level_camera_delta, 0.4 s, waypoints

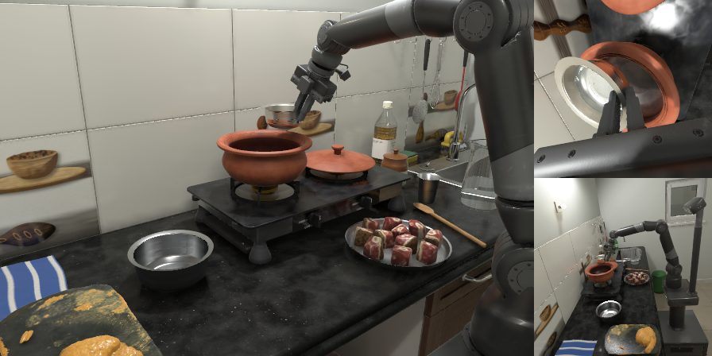R 87 223 1149, -35 89 30, 66 46 -59, 11. Camera 551, 0 33 94, 100 0 0

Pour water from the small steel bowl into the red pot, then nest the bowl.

R500497503504500498490
